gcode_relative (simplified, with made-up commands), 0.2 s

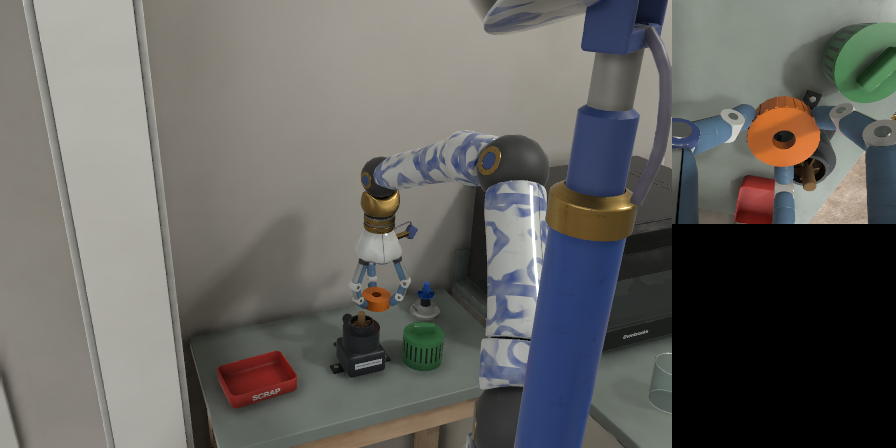R 531 -194 981, 0 0 -100, -88 47 0, 51, tips 0 -34 147, 28 17 146, -30 17 146. Base. Camera -265 539 1622, 72 -56 -41, -62 -79 0

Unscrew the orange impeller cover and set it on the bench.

G91 G1 X12.9 Y-28.6 Z-31.7 A0.0 B0.0 C0.0 S36.1
